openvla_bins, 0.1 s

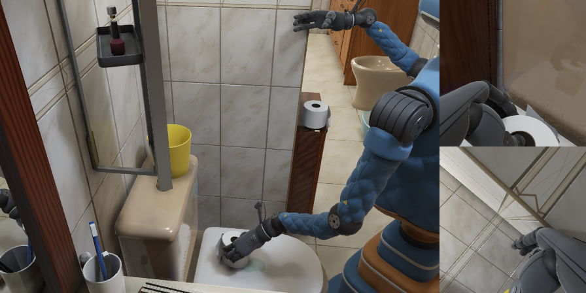R 316 -430 1362, -72 43 -54, -69 -37 63, 96, tips 17 -13 122, 29 106 124, 6 107 125, -18 107 121. L 37 368 1427, -49 41 77, 64 -43 64, 21, tips 17 -27 123, 25 -64 124, 6 -66 124, -14 -62 120. Camera 1629, 0 -83 -56

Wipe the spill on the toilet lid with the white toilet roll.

128 128 128 128 128 128 255 128 128 128 128 128 128 128 128 128 128 128 128 137 132 126 128 128 128 16 128 128 128 128 128 128 128 128 128 128 128 128
